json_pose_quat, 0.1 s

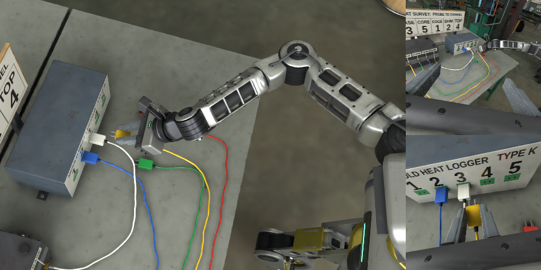R 643 -176 74, 76 6 -65, 8 -100 0, 24. L 265 298 373, 63 -70 -33, -74 -67 1, 110. Camera 460 249 1108, -1 -42 -91, -97 -23 11
{"right": {"position": [0.643, -0.176, 0.074], "rotation": [0.016, -0.906, -0.036, -0.421], "gripper": 0.024}, "left": {"position": [0.265, 0.298, 0.373], "rotation": [0.238, 0.745, -0.328, 0.530], "gripper": 0.110}}

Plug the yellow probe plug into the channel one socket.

{"right": {"position": [0.648, -0.130, 0.084], "rotation": [0.010, -0.907, -0.024, -0.421], "gripper": 0.000}, "left": {"position": [0.266, 0.298, 0.373]}}
